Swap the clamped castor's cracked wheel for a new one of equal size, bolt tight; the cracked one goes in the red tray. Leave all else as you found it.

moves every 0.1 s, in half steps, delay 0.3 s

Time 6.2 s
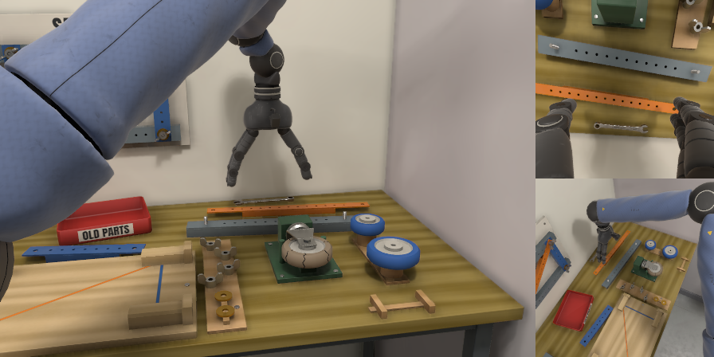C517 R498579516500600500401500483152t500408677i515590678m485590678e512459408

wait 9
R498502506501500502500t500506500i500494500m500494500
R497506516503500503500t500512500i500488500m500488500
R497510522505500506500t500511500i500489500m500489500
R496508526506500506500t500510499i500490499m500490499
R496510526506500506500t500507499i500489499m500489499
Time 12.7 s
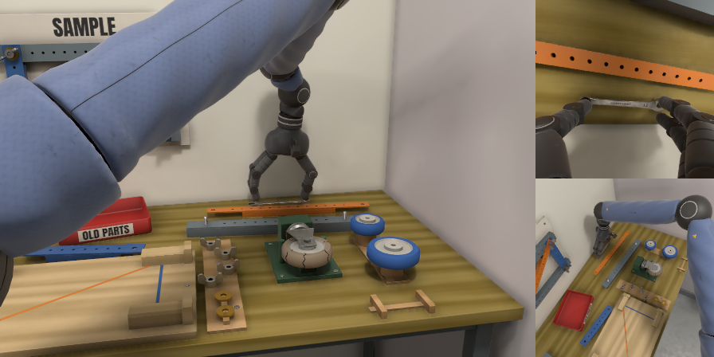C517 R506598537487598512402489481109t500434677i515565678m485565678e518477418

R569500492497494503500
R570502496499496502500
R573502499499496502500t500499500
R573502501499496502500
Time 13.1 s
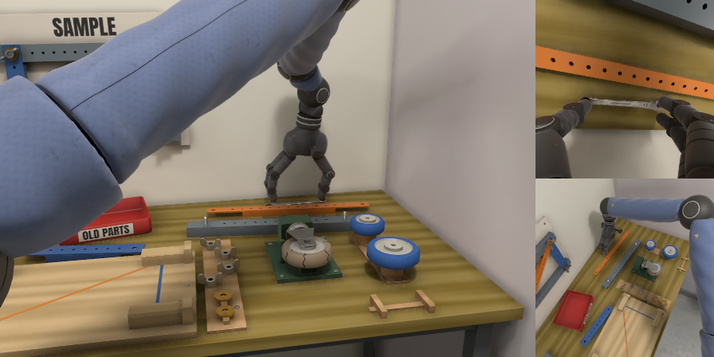C517 R518598536486598511403489477109t500434677i515565678m485565678e520478416

R572502503499496502500
R572500503t500499500
R566500503499498502500
R558500503499496502500
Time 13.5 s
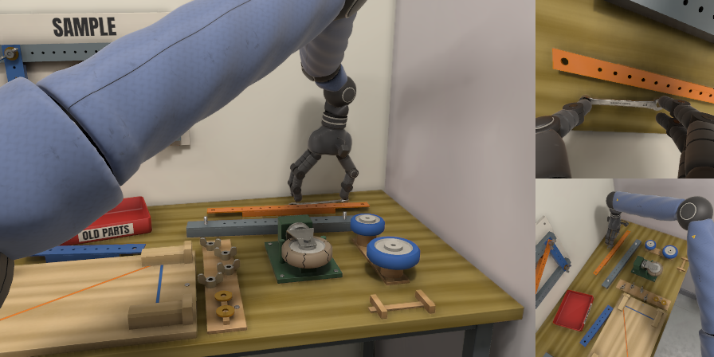C517 R533598536485598511404489474109t500433677i515565678m485565678e520480417

R548500500
R538500499
R528500498
R520500498500498500500
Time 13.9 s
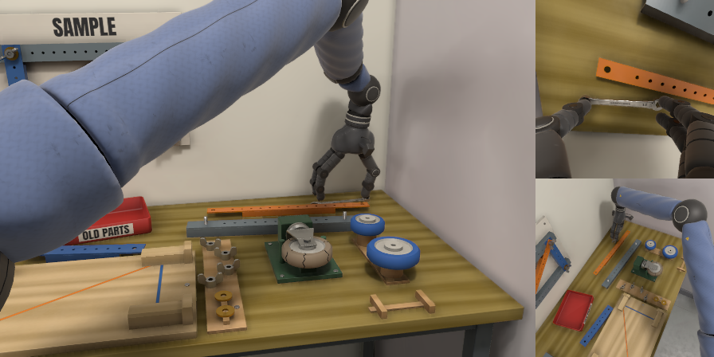C517 R546598538485598510405488471110t500433676i515565678m485565678e519483420

R515500498
R511500497
R506500495499500502500
R501500496
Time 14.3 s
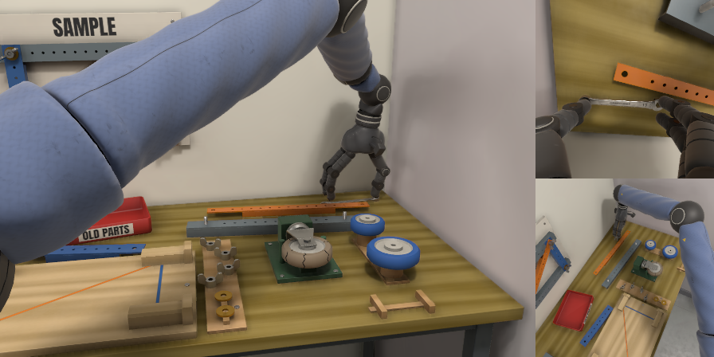C517 R552598538485598510405489470110t500433676i515565678m485565678e518485422

hold
hold
R497490497
R499480498
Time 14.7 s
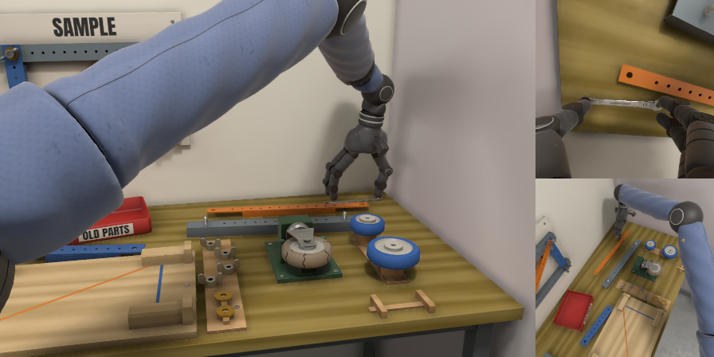C517 R554598539485598510405489470110t500433676i515565678m485565678e518486423

R499482498
hold
R499494498t500501500
hold
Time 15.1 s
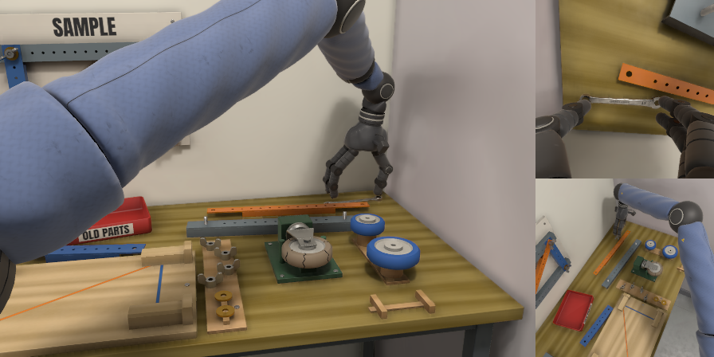C517 R554596539485598510405488470110t500432677i515565678m485565678e518486423

R497494497500502500500t500505500i500497500m500497500
R497490495500506500500t500512500i500489500m500489500
R498486493498514499500
R500486494499522498500t500508500i500489500m500489500
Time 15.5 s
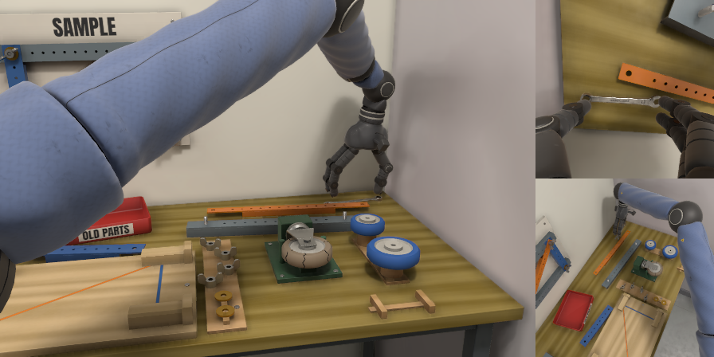C517 R554596539485598510405488470110t500433676i515565678m485565678e517485423

R500490494499528498500t500505500i500489498m500489498
R502492494498530499500t500504500i500488494m500488494
R502494494496530499500t500505500i500488489m500488489
R501494496496530499500t500510494i500487484m500487484
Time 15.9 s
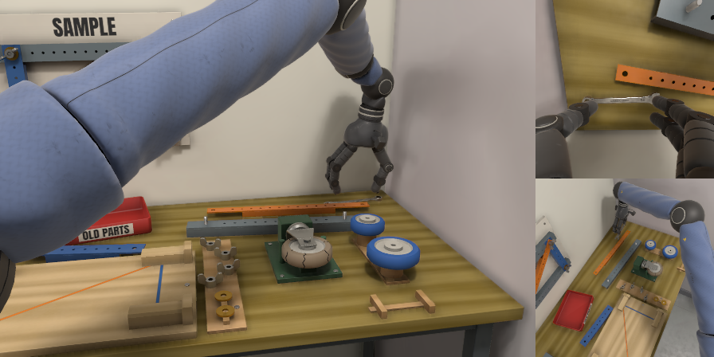C517 R554594538487599511402489482086t500445677i515553678m485553678e518484422

R501494496496532499500t500512489i500489488m500489488
R504496495496532499500t500512486i500490493m500490493
R501496496498530499500t500512487i500490498m500490498
R501496496498530499500t500509492i500489499m500489499
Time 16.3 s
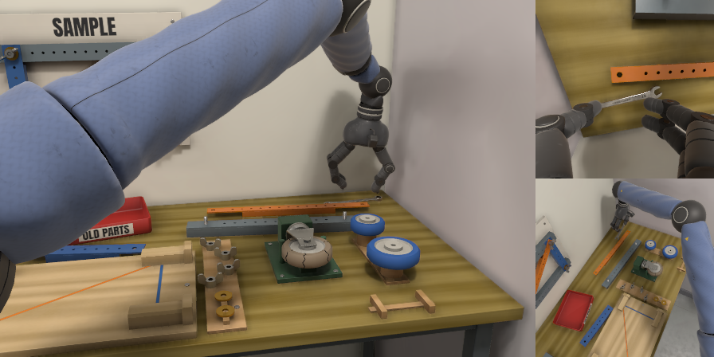C517 R554593538489599511401489506060t500453674i515536664m485536664e519485421

R504494495496530499500t500506496i500494499m500494499
R503494497496532499500t500505499i500495500m500495500
R503496497496532499500t500506500
R503496497498532499500t500506500
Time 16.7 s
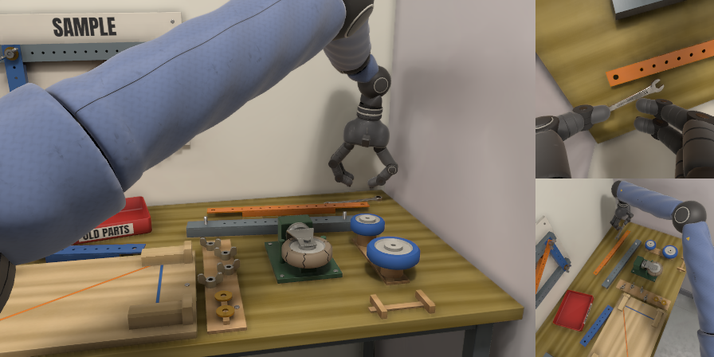C517 R555593537492599511405489529033t500468659i515524660m485524660e520486421

R503496497498530499500t500505500
R503498497498530501500t500504500
R503498497498530501500t500500499i500498499m500498499
R504498499498530499500t500503498i500496498m500496498
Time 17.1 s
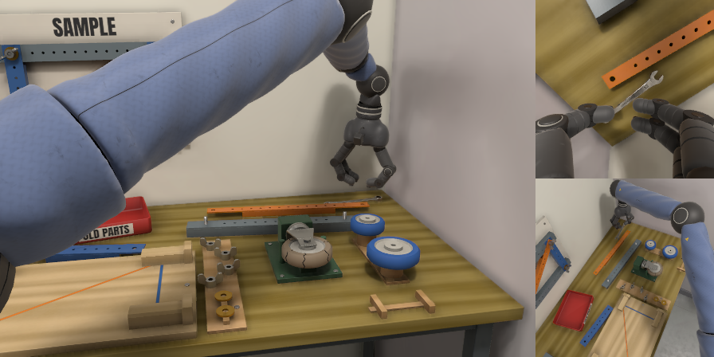C517 R557593537495599510414491551024t500474658i515520660m485520660e520488422

R504496499498530499500t500501500i500499500m500499500
R502498499498530501500t500504499i500498499m500498499
R504498499498532501500t500501501i500502501m500502501
R504498499498532501500
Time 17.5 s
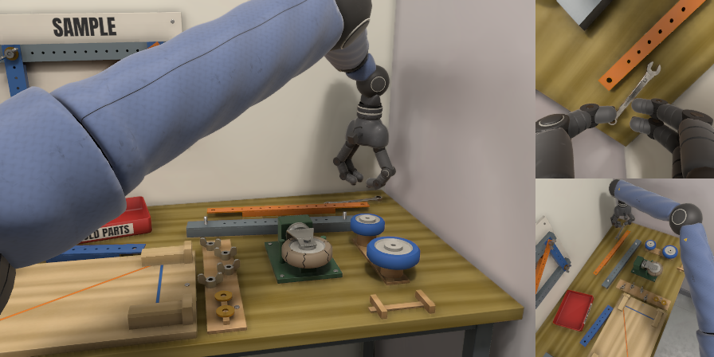C517 R558594538497600509428491569018t500477657i515518659m485518659e520490423

R504498499498530501500
R506500502498530499500
R505502504498530499500
R507504504499528502500
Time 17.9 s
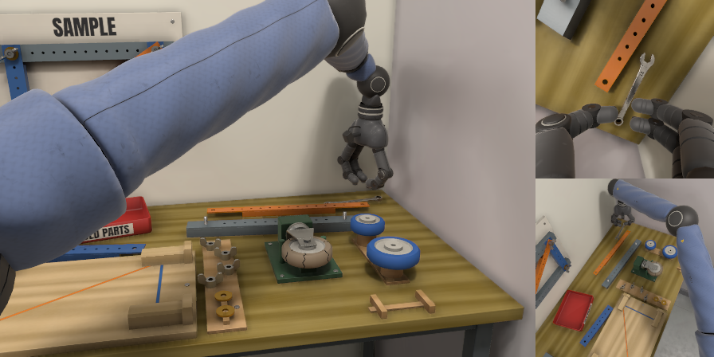C517 R559594538497600508446492584018t500479658i515519660m485519660e519492426

R505508506499526502500
R503512505500522500500
R500514506500516500500e482524524
R499512504
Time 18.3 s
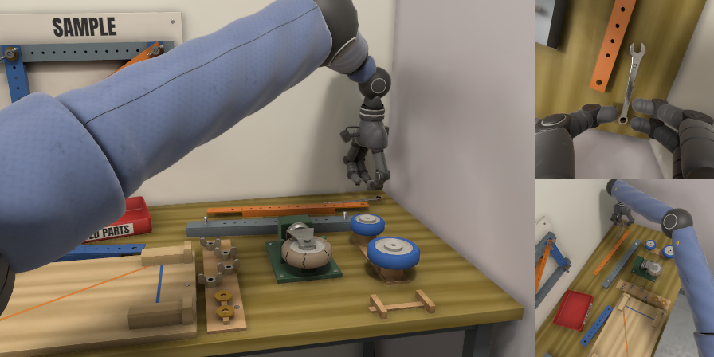C517 R561596540498600507465493594018t500479658i515520660m485520660e517496429

R498510501
R498508501
R498504499
hold
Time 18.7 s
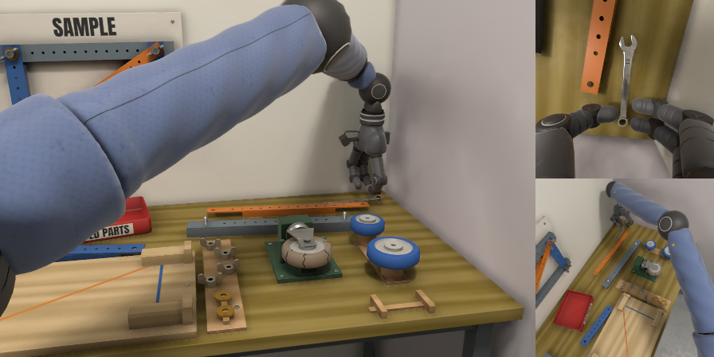C517 R561599541498600507474493596018t500479658i515520660m485520660e515498432

hold
R497496497
hold
hold
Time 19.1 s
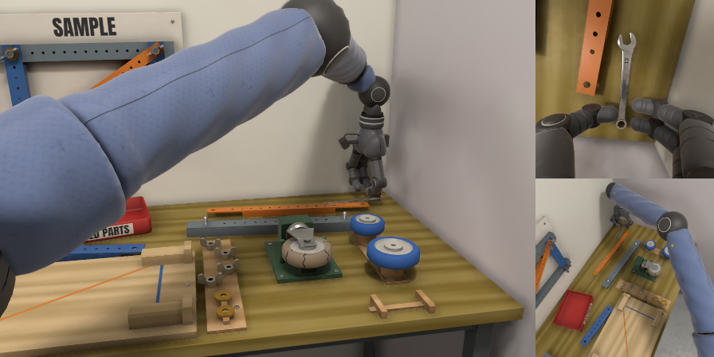C517 R561601542498600507474493596018t500479658i515520660m485520660e515500432

hold
R499504496
R501512496
R501518496
R501516498
R499512496
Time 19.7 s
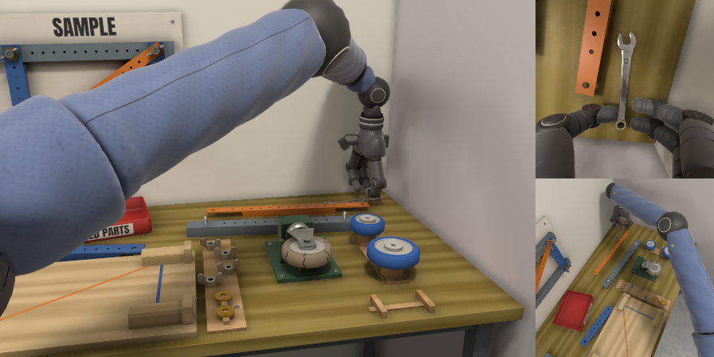C517 R561602542498600507474493596018t500479658i515520660m485520660e515500432

R497508495
R497504495
R499504498
Rt500499501
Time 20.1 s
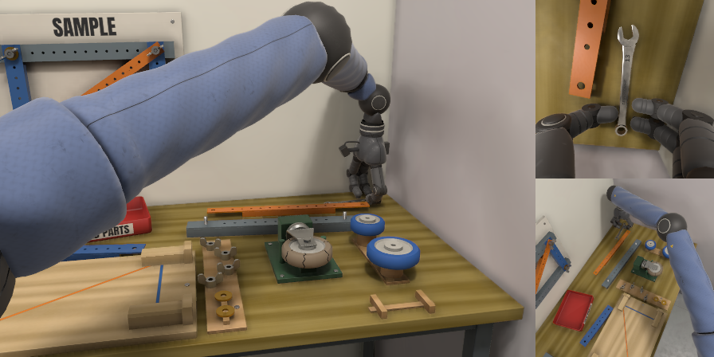C517 R562606542498600507474493596018t500479658i515520660m485520660e515502433

hold
Rt500499502
hold
hold
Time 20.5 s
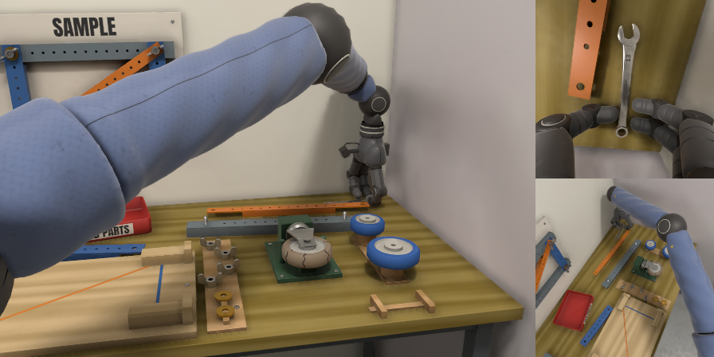C517 R562606542498600507474493596018t500479657i515520660m485520660e515503433

R499500498t500504501i500495500m500495500
R497498497
Ri500495500m500495500
Rt500503501i500495500m500495500
Ri500495500m500495500
Rt500503501i500495500m500495500
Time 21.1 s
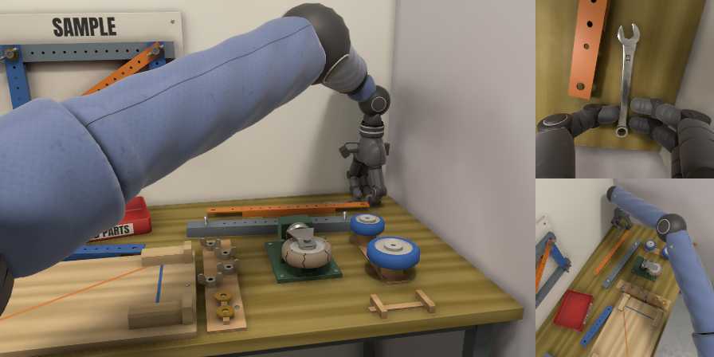C517 R562606542498600506474493596012t500482658i515517660m485517660e515503433

R499498498t500499501i500499500m500499500
R499496498t500502498i500498498m500498498
R499494496t500502498
R497488495t500504499i500497499m500497499
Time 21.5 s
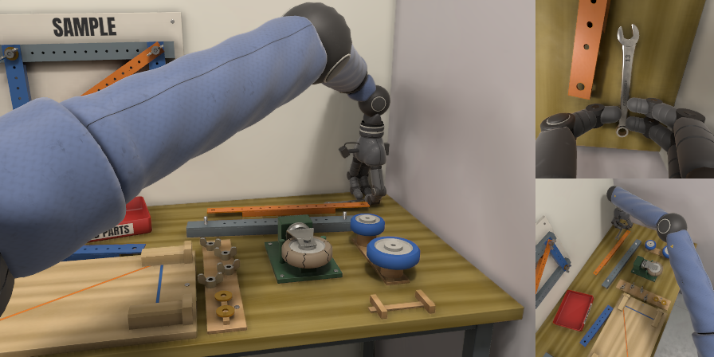C517 R562606542498600507474493596006t500484658i515512661m485512661e515503433

R497482495
R497480497t500503499i500497499m500497499
R497482497t500504498i500496498
Rm500496498
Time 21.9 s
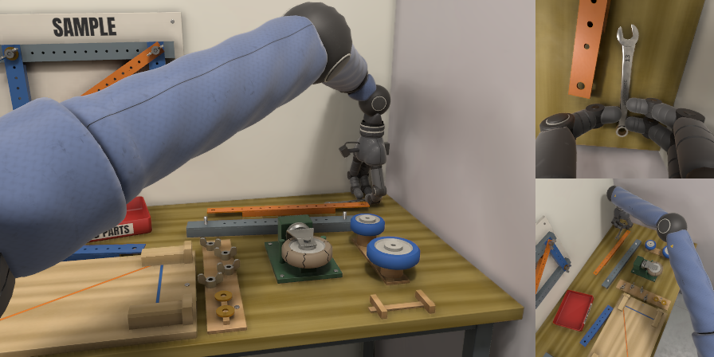C517 R562606542498600507474493596005t500484658i515512660m485511660e515502433

R499492496
Rt500505497i500495497
hold
Rt500506496m500495497
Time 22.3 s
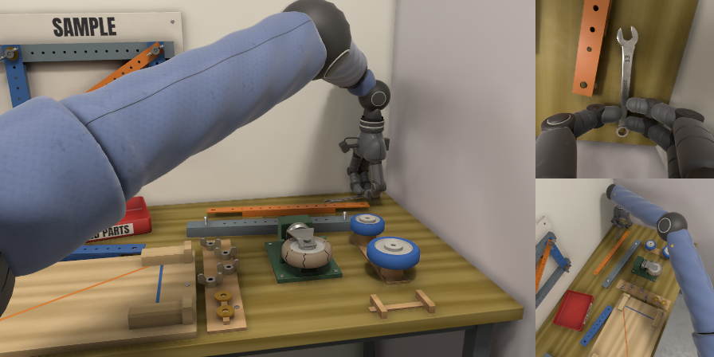C517 R562603542498600507474493596005t500484659i515512661m485511660e515501432

hold
R497498495498502499500t500507496i500494497m500494497
R499502496495502496500
R499506496494500494500i500493496
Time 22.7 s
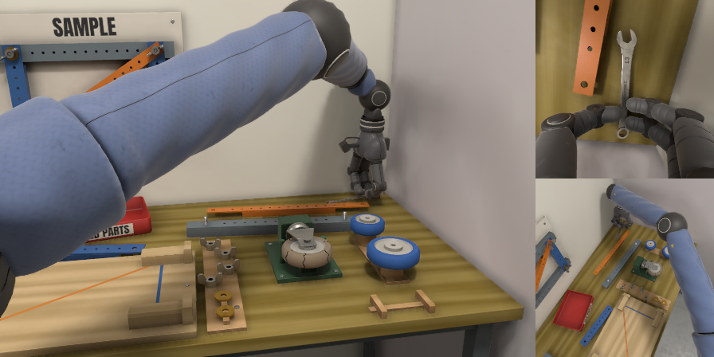C517 R562603542498600507474493596004t500485658i515512661m485511660e515501432

R497508497t500508496i500492496m500493496
R497508495t500509495i500491495m500491495
R499502496
R499500496
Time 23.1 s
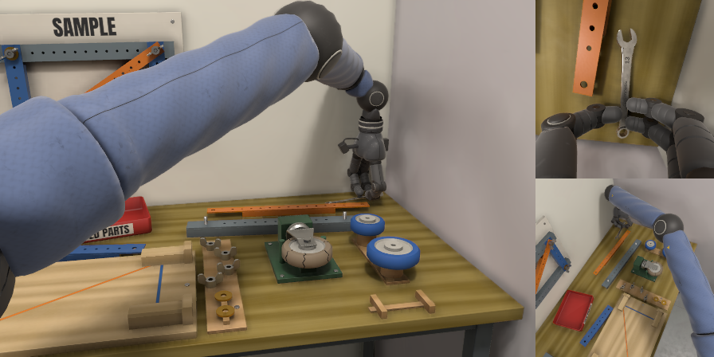C517 R562604542500600504475497597004t500485658i515512661m485511661e512502435

hold
hold
Rt500505498i500495498m500495498
R497500497t500501500i500499500m500499500
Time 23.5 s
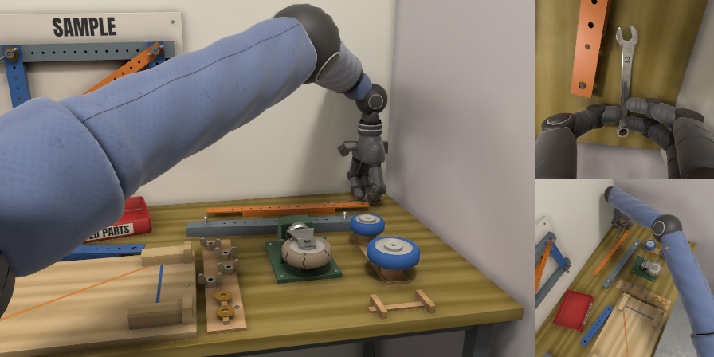C517 R562606542501600503475497597004t500485658i515512660m485512661e511503436

Rt500498500i500502500m500502500
Rt500497499i500503500m500504500
Rt500496499i500505500m500505500
Rt500494500i500507500m500508500
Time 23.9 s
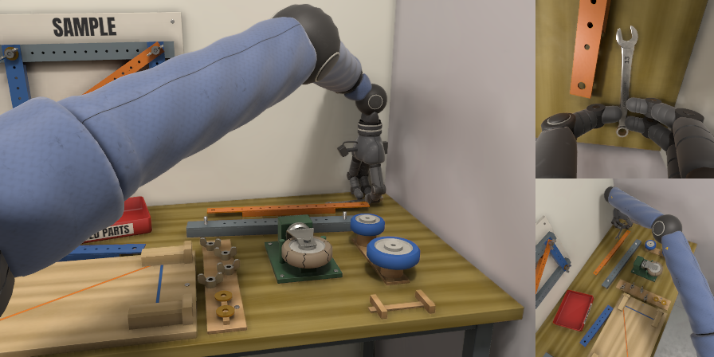C517 R562606542501600503474497597004t500485659i515511660m485511661e511503436

Rt500497501m500506500
hold
Rm500501499
hold
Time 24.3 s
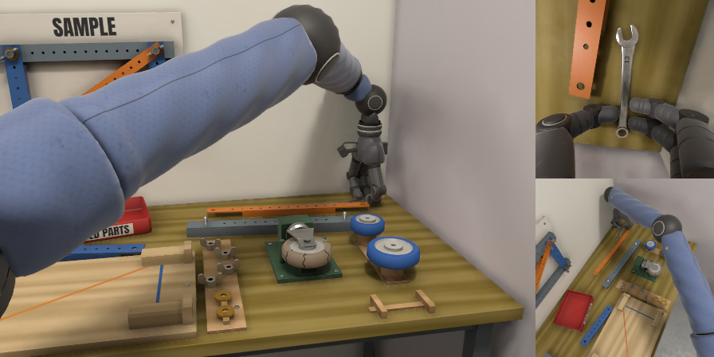C517 R562606542501600503474497597015t500479658i515517660m485518661e511503436

hold
R499498496
R499500496
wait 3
Rt500505500i500495500m500495500
hold
Ri500495500m500495500
Rt500503500i500495500m500495500
